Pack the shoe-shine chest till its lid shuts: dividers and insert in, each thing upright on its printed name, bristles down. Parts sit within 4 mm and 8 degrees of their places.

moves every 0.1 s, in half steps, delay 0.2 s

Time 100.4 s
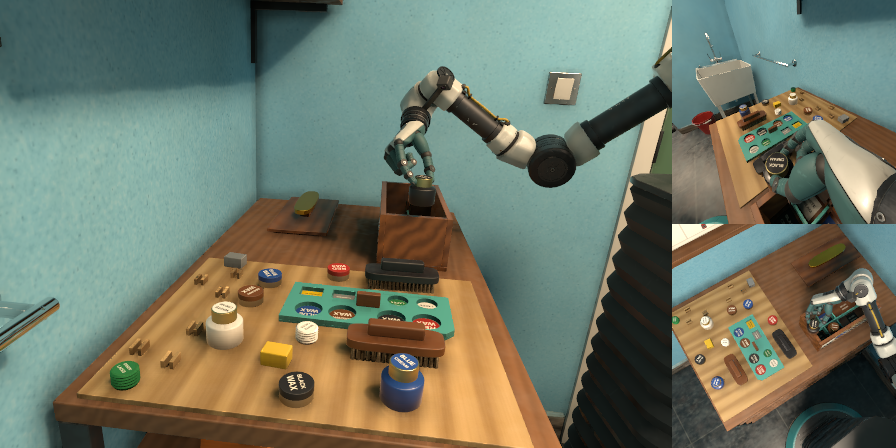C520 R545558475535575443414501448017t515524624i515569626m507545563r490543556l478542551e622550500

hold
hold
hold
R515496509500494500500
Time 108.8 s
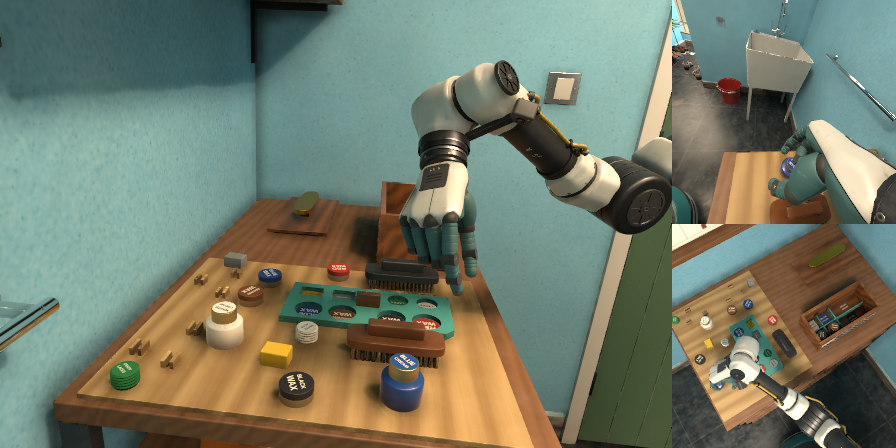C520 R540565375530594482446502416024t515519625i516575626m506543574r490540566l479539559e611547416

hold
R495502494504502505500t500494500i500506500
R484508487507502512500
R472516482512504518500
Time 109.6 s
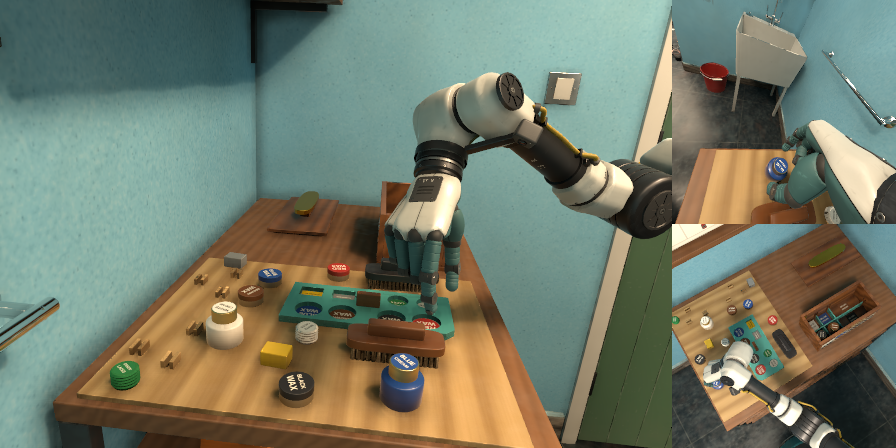C520 R532570372516598491443502418033t515514625i516580626m506543574r490540566l479539559e611547409

R475538485512506518500
R487536490
R497528497
R502514499501500502500
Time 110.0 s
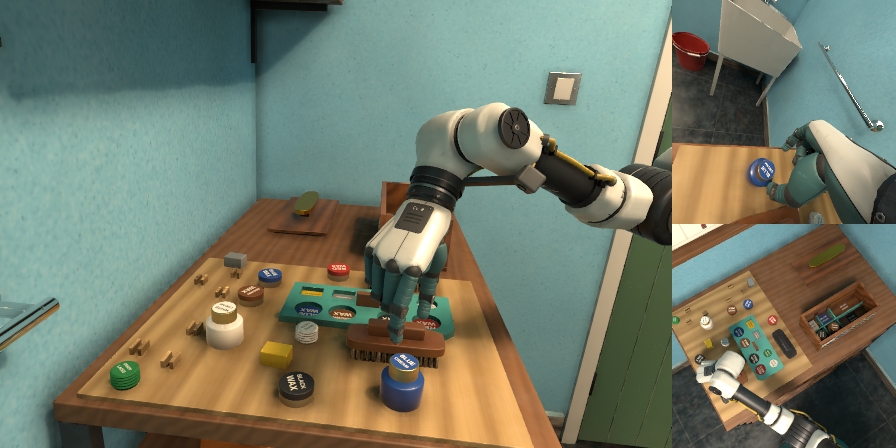C520 R524578368501600500439501421033t515514625i516580626m506543574r490540566l479539559e612546402

R503502500501500502500
hold
hold
hold
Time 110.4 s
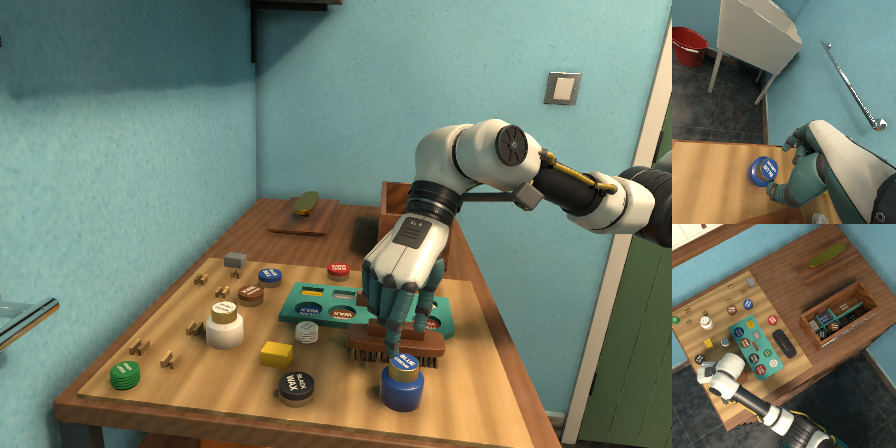C520 R524581368500600501439501421033t515514625i516580626m506543574r490540566l479539559e613547401

hold
R502496499
hold
R502496499
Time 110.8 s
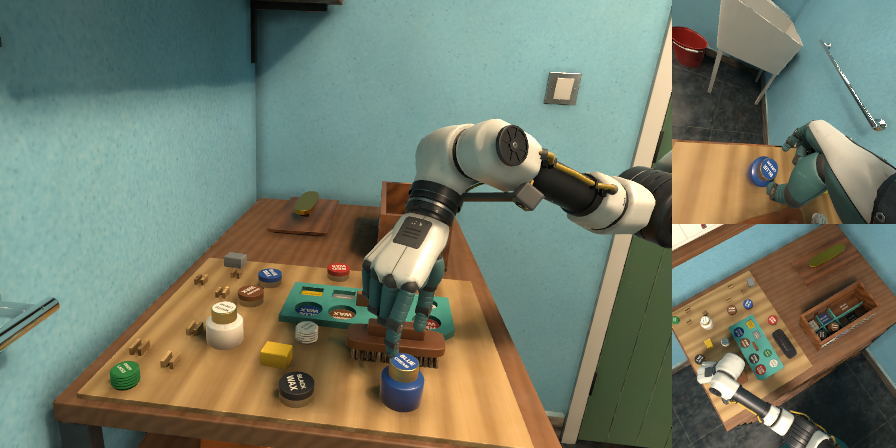C520 R524581368500600501439501421033t515514625i516580626m506543574r490540566l479539559e613547401

R502496499
hold
hold
R504510499
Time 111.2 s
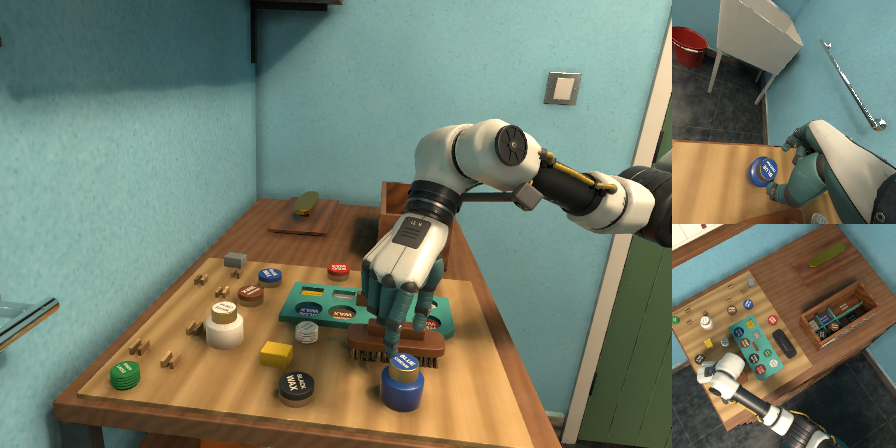C520 R524581368500600501439501421033t515514625i516580626m506543574r490540566l479539559e613547401

R504524499
R506534498498500501500
R505534496
R504530499
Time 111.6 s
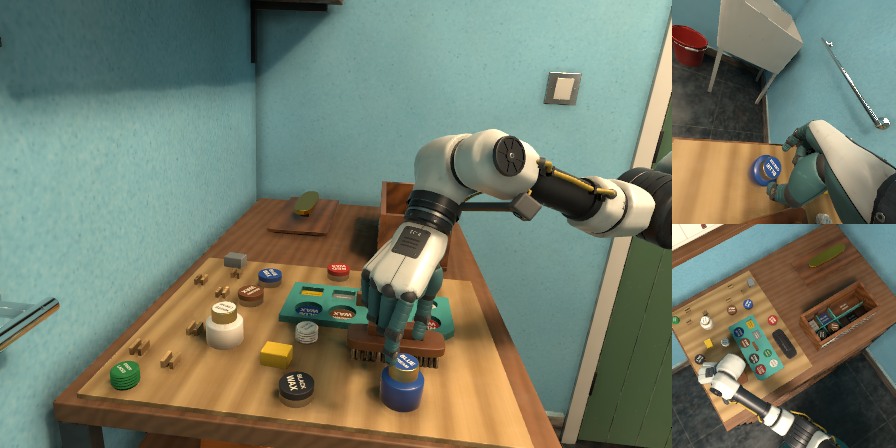C520 R524585368500600501439501421033t515514625i516580626m506543574r490540566l479539559e613547401

R503520500
R503508500
R502500499
hold
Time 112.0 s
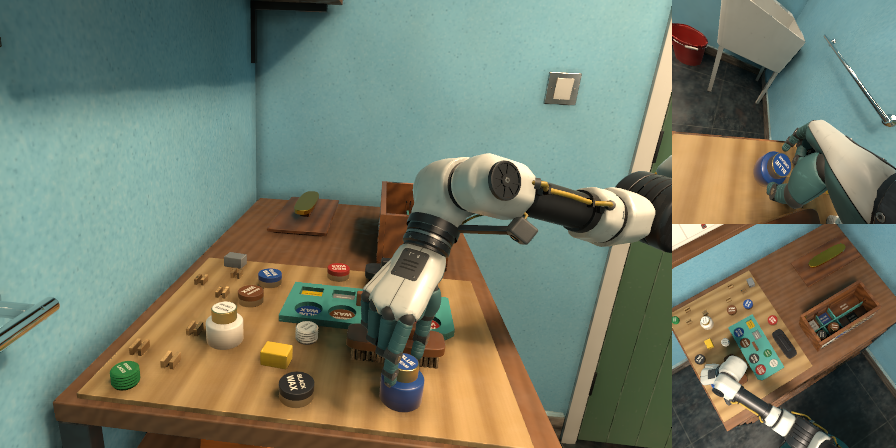C520 R524592368500600500439500421033t515514625i516580626m506543574r490540566l479539559e615549402

hold
Rt500507500i500495500
hold
Ri500495500
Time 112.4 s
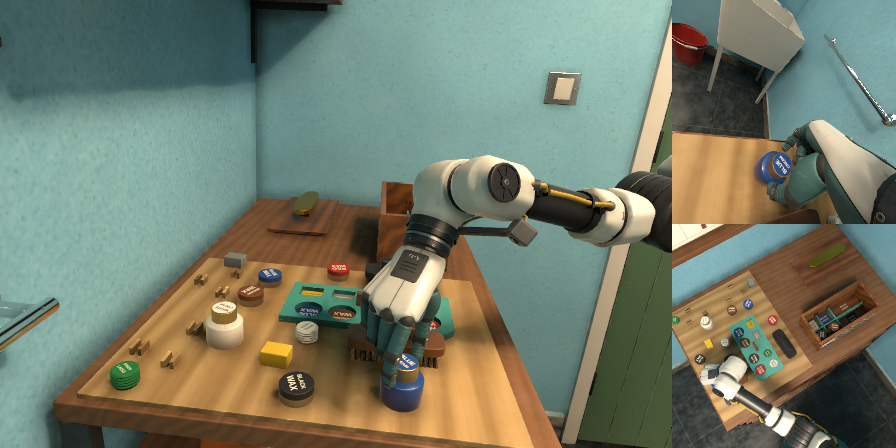C520 R524592368500600500439500421033t515514625i516580626m506543574r490540566l479539559e615549402

Rt500504500i500494500
Rt499504500i499494500
Rt499504500i499494500
Rt500501500i500493500
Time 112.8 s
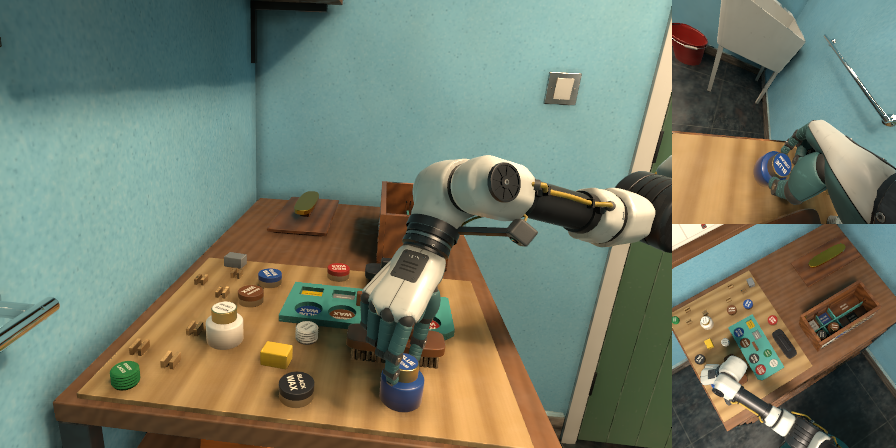C520 R524592368500600500439500421022t515521625i516573626m506543574r490540566l479539559e615549402

Rt500501499i500497499
Rt501507498i501493498m500500499r500500499l500500499
Rt501513497i501489497m500500497r500500497l500500497
R503492500t501515497i502487497
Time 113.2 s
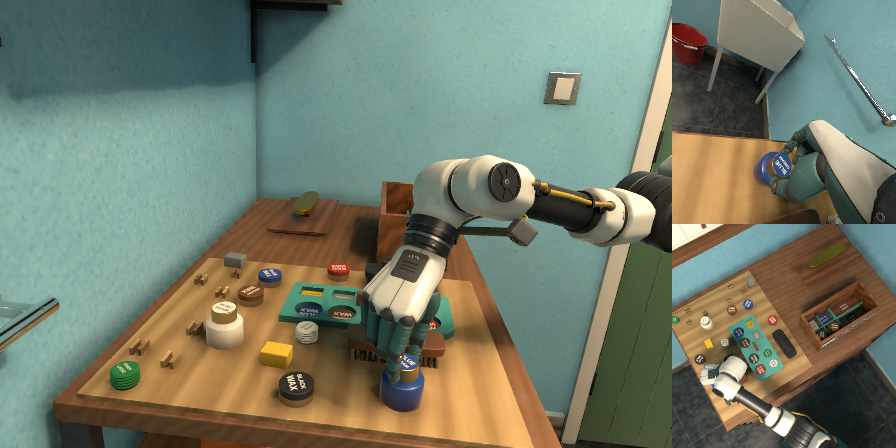C520 R524592368500600500439500421019t515522624i515570626m506543574r490540566l479539559e615549402

R503474500m500500497r500500497l501500497
R502452499m500500497r500500497l501501498
R503430500500502500500i501487497m500500497l501501498
R505418503500504500500m500500497r500500497l500500498
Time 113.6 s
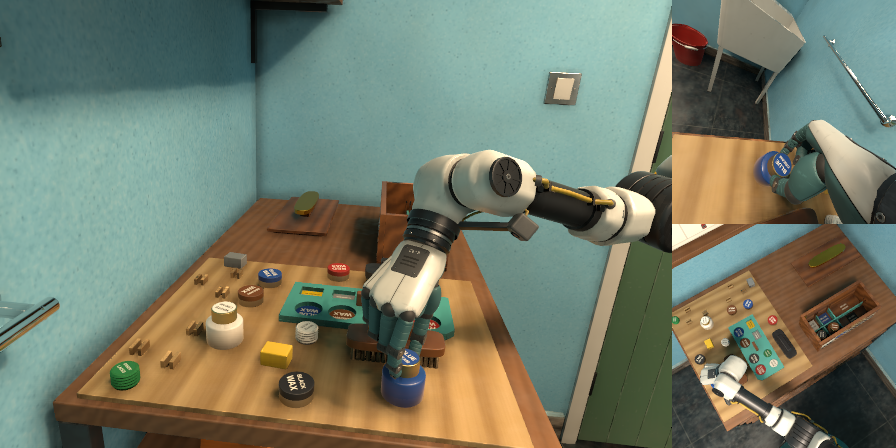C520 R524589368500600500439500421017t515524624i516569625m506543571r490540562l479539556e615549402

R507414518500510500500
R508420535500518500500m500500497r500501497l500500498
R507436553500528500500
R510456566502534499500t501512498m500500497l500501498
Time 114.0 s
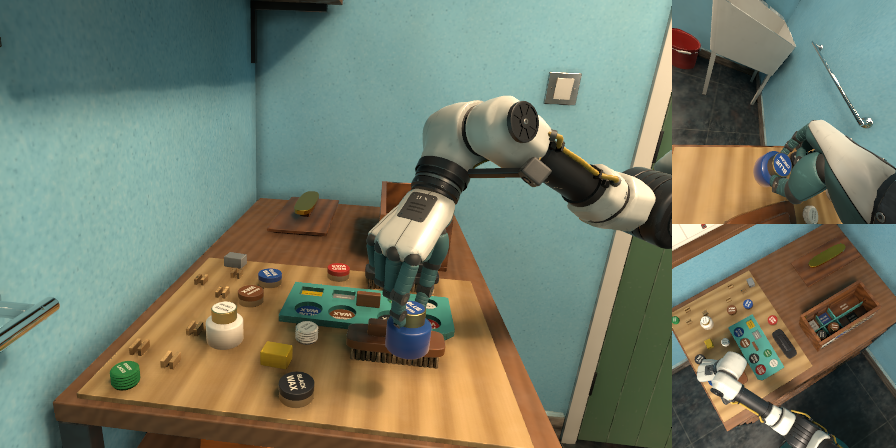C520 R524572371499600500435500424017t515524624i515569625m506543567r490540559l479539554e613548402

R513474572502536499500m500501498r499501498
R513484572500538500500
R513492572500538500500
R513492572500538500500t501513497m500501499r500501499l500501499
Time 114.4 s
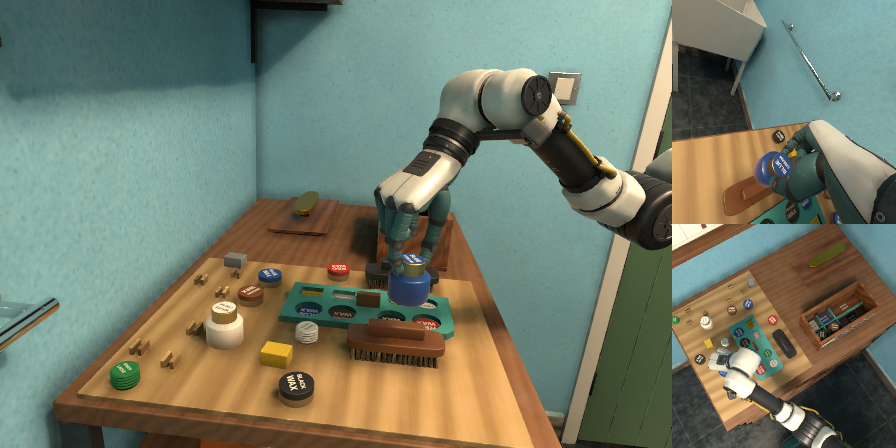C520 R526564386500600501418500443018t515524624i515569625m506544564r490542557l479540551e615551409

R513492572500538500500
R513492572500536500500
R511492571502536499500
R511492571502538499500
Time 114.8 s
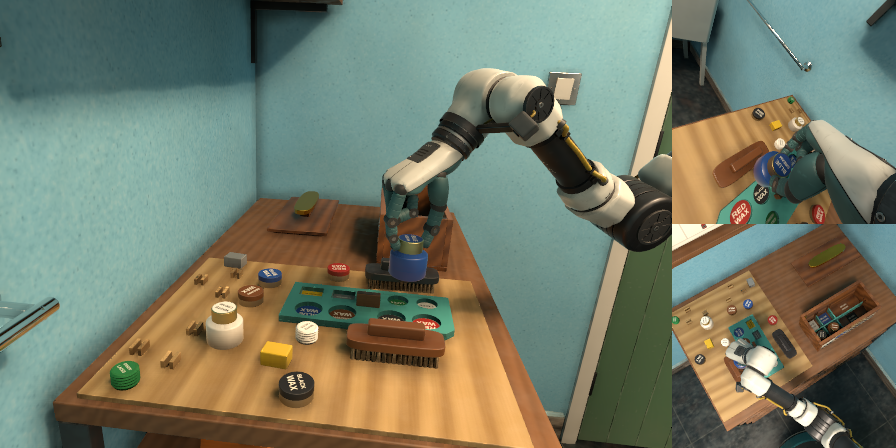C520 R528563402499600500405499469018t515524624i515569625m506545563r490543556l478541551e618555419

R513492572500538500500
R513490572500538500500
R513490572500538500500
R513490572500538500500
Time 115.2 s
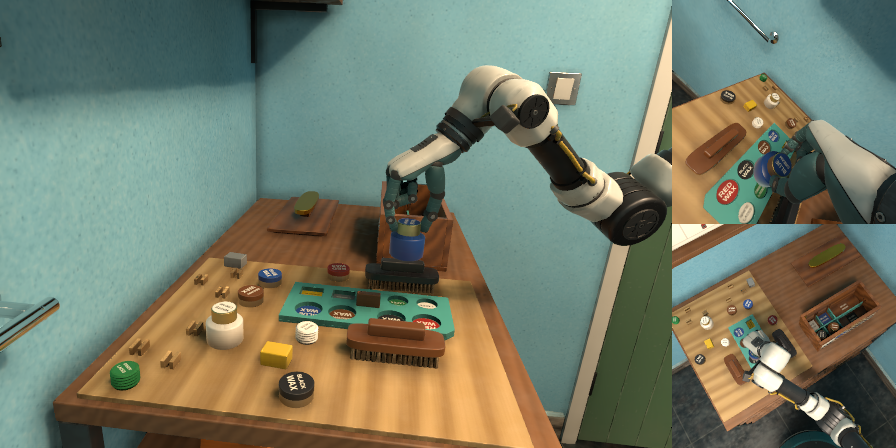C520 R531562418500600500400500497018t515524624i515569625m506545563r490543556l478542550e621556430

R513492572502538499500
R511492574503538500500
R511492571500536500500
R513492572500536500500
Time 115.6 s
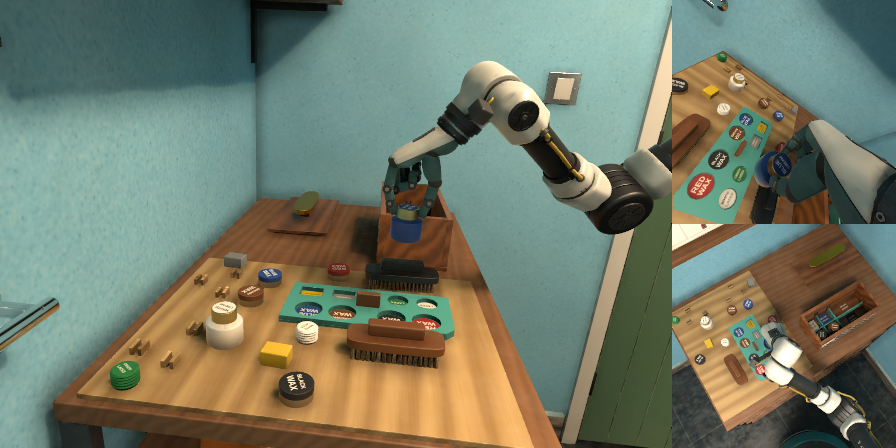C520 R533561434500600500403500526018t515524624i515569625m506545563r490543556l478542550e623555441

R513490572502538499500
R513490572502538499500
R511490571500538500500
R511492571501538502500
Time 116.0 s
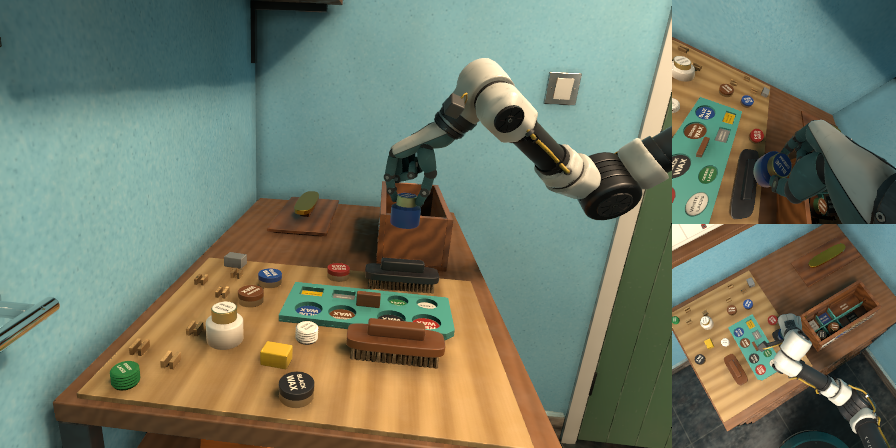C520 R535560451500600500415500552018t515524624i515569625m506545563r490543556l478542550e625552451

R513492572501538502500
R513490572500538500500
R513490572502538499500
R511490574502538499500t500513497
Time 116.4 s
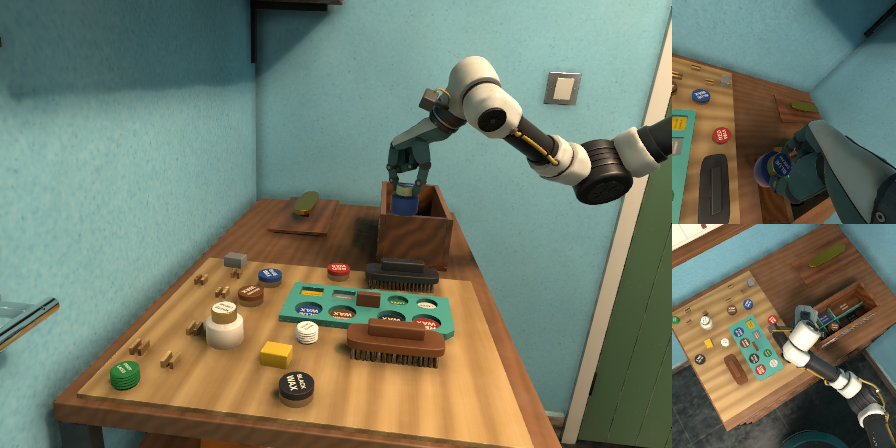C520 R537559467499600500433499574018t515524624i515569625m506545563r490543556l478542550e626547460

R513490572500538500500
R513490572500538500500
R511492571501536502500
R513492570503536500500
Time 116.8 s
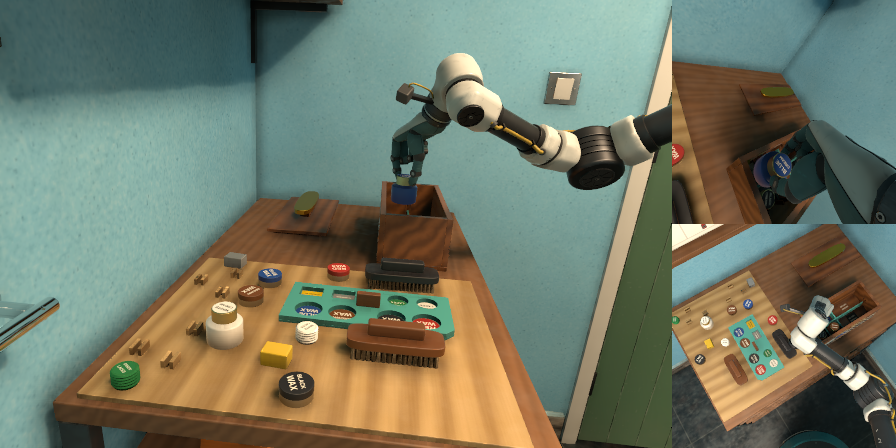C520 R539558483500600500457500590018t515524624i515569625m506545563r490543556l478542550e625542466

R511496561502532499500
R509502552500528500500
R505514532501518502500
R506522513
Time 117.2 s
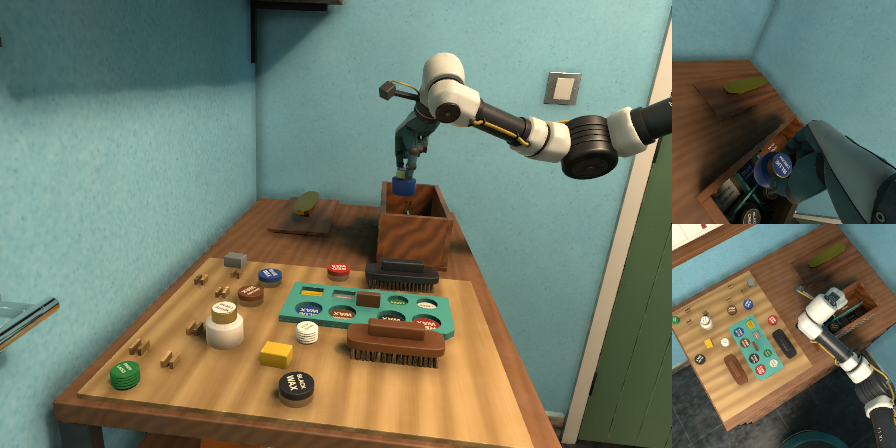C520 R541558497500600500481500598018t515524624i515569625m506545563r490543556l478542550e623537468

R504516502500502500500
hold
hold
hold
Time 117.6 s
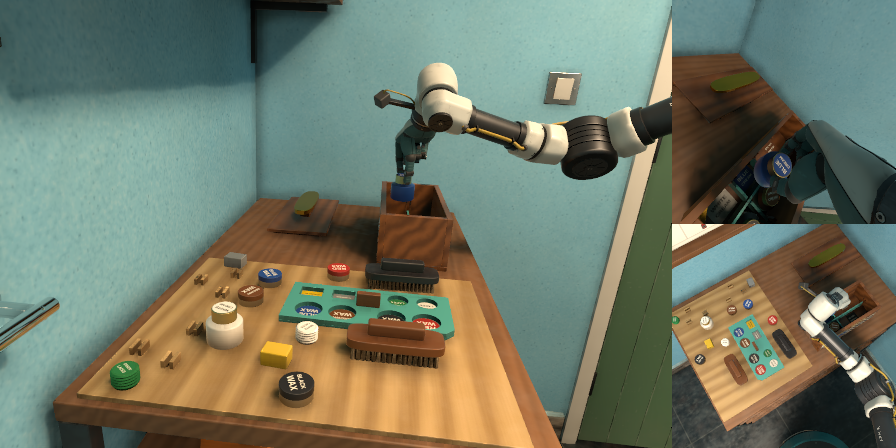C520 R541562501500600500487500599018t515524624i515569625m506545563r490543556l478542550e623537468

R500506497
R497520497502500499500
R499536498
R500546500
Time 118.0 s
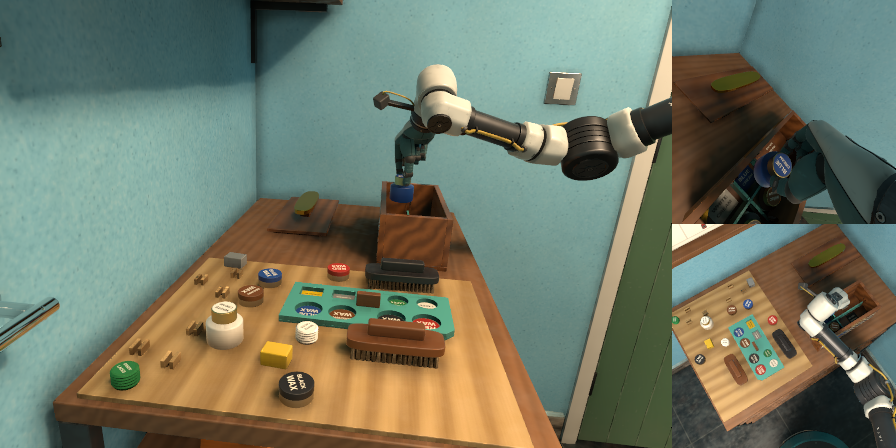C520 R541564501500600500487500599018t515524624i515569625m506545563r490543556l478542550e622538467

R503548500
R503546497
R503544497
R503542497
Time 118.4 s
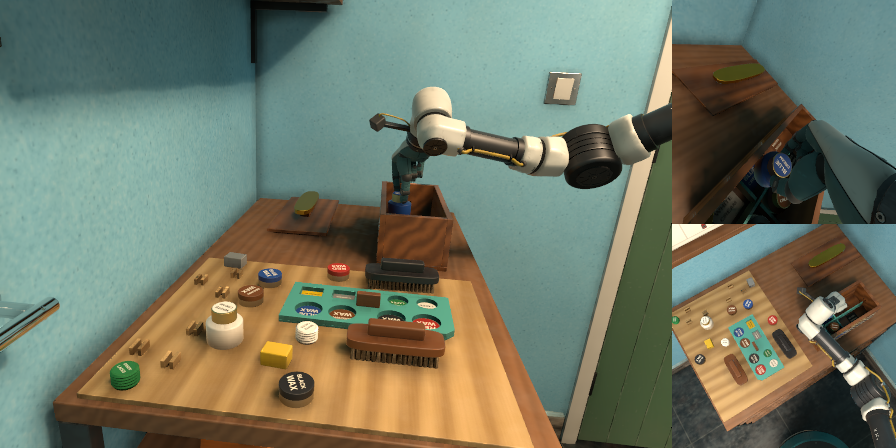C520 R540575501501600501487499599018t515524624i515569625m506545563r490543556l478542550e623541464

R503544497
R503542497
R503538497
R503530500
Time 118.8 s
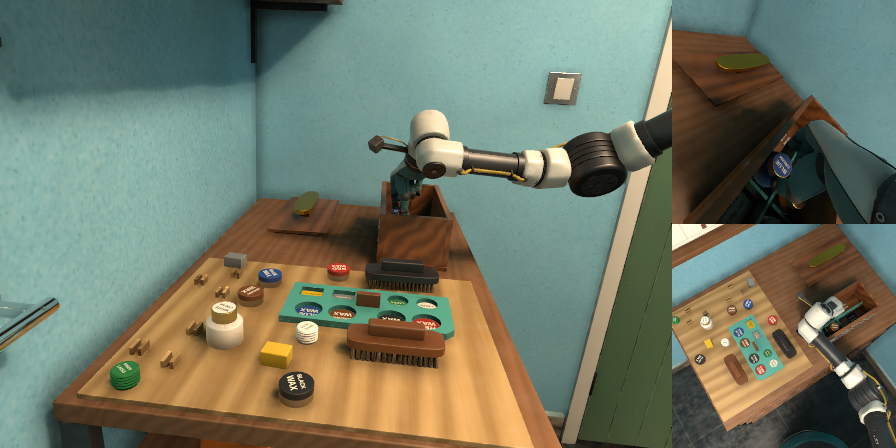C520 R540585501501600501487499599018t515524624i515569625m506545563r490543556l478542550e624544461

R503512500
hold
R503498497
hold
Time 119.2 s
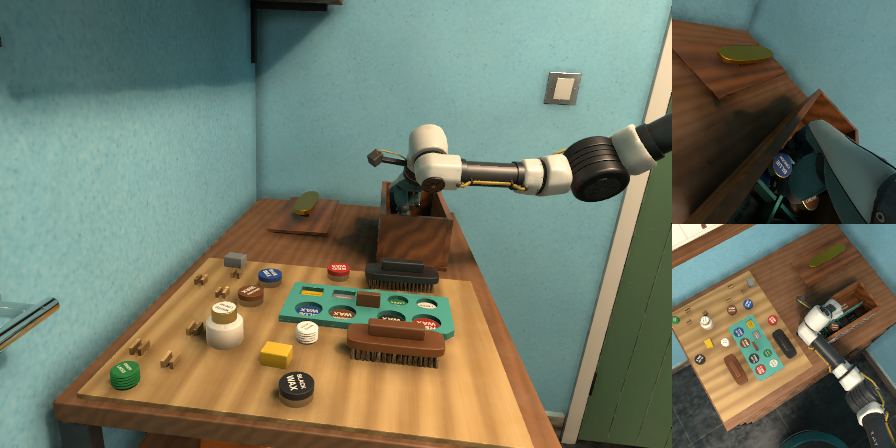C520 R540591501500600501487499599018t514524624i515569625m506545563r490543556l478542550e624546459

Rt500510498i501490498
Rt500503499i500497499
Rt500499500i500501500
Rt500497500i500503500
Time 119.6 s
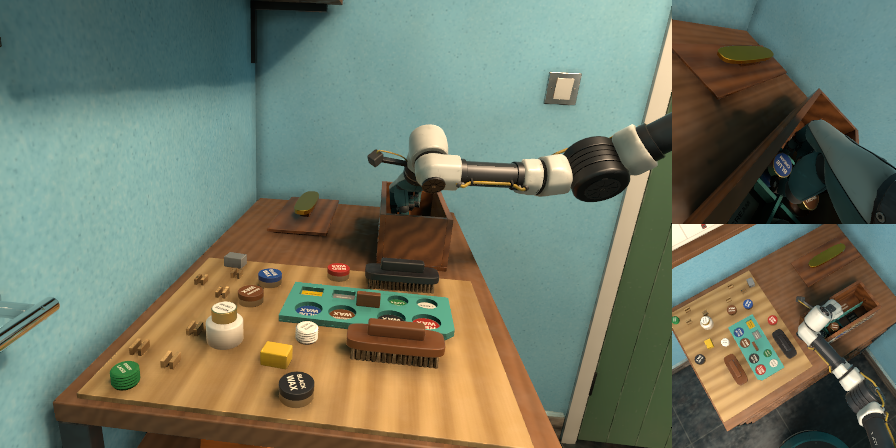C520 R540591501500600501487499599018t514524624i515570626m506545563r490543556l478542550e624546459

Rt500495500i500504500
Rt501490500i501510500m500499505r500500503l501498502
Rt501493500i501507500m500498507r500499503l501498505
Rm500498508r500498507l500499504
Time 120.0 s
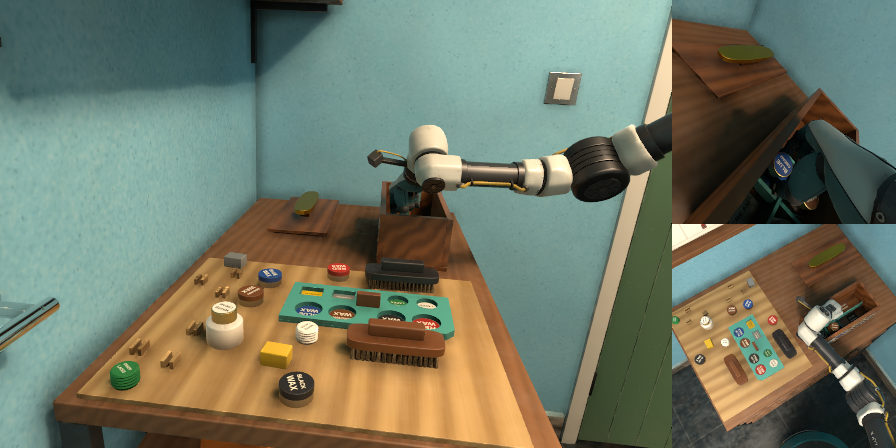C520 R540591501500600501487499599025t514520624i514574626m506545563r490543556l478541551e624546459

Rm500500506r500499503l500499506
Rr500500502
R502494499m500500502r500500502l501500504
R502482499
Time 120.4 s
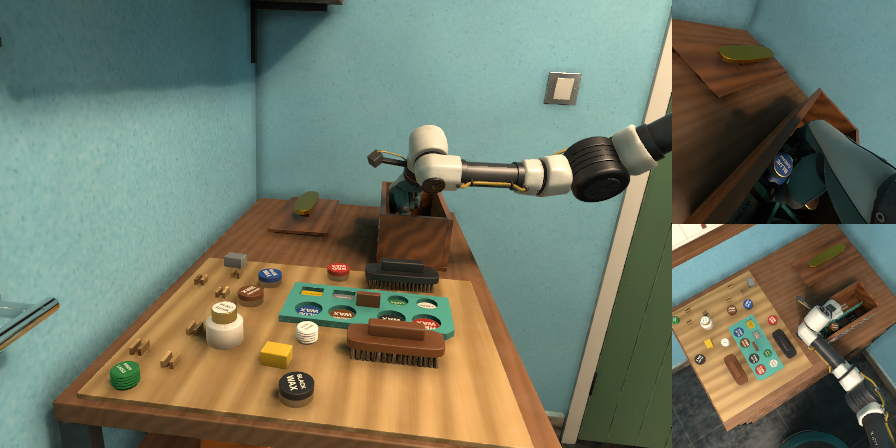C520 R540591501500600501487499599032t515514624i515580626m506543572r490541562l478539557e624546459

R503466497m500500501r500500502
R504448499r500500502
R503436500
R502434499
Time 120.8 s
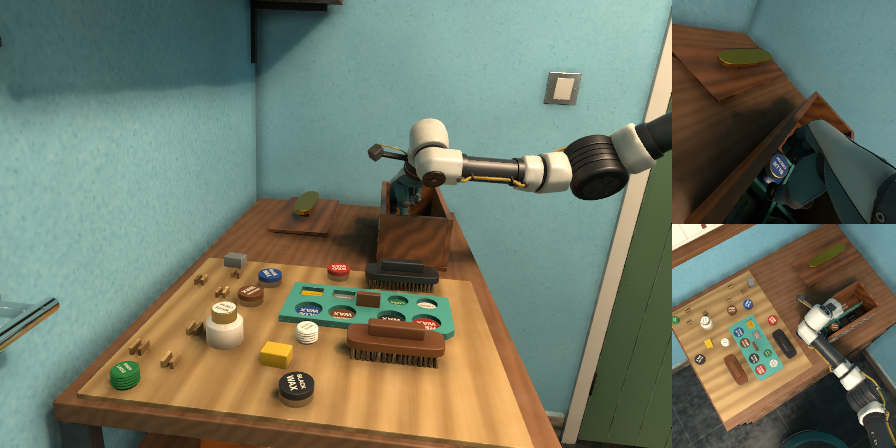C520 R540587501500600501487499599032t515514624i515580626m506543574r490541564l479539560e624545460

R502442499r500499501
R502456499
R503470497
R504482499
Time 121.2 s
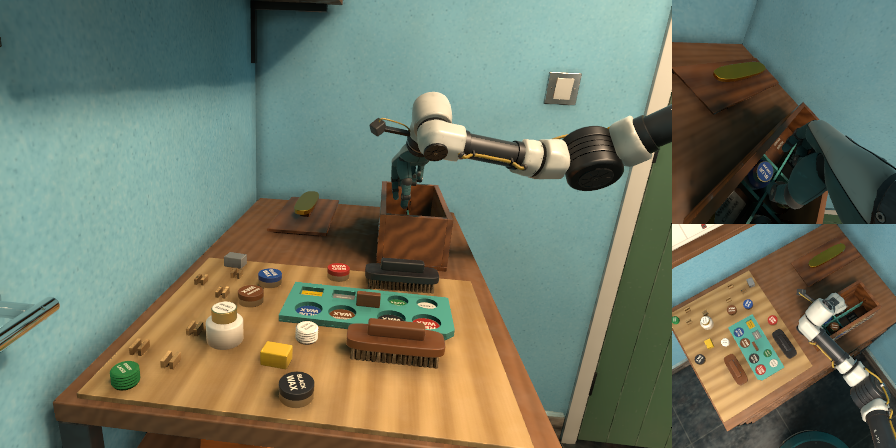C520 R540574501500600501487499599033t515514624i515580626m506544574r490540566l479539560e623542464

hold
R502496499
hold
R502494496t500494500i500506500
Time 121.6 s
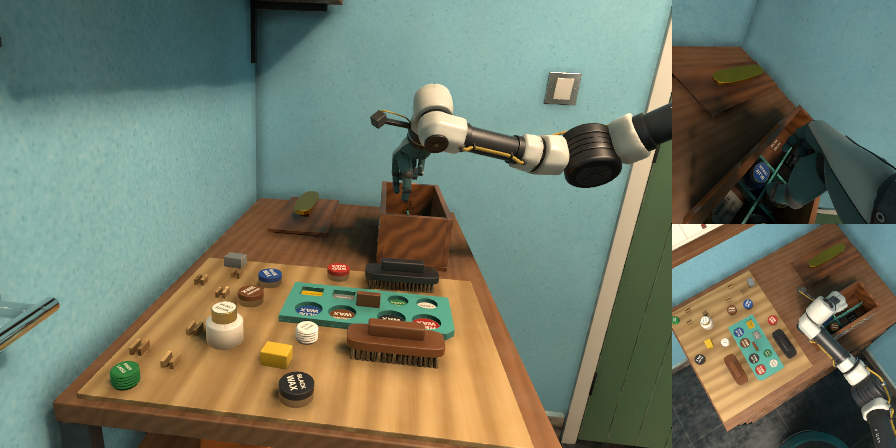C520 R540572501500600501487499599033t515514624i515580626m506544574r490540566l479539560e623541465

R503476495t500482500i500518500
R500458487498496501500t500481500i500519500
R496458457498486504500
R492470424499474506500
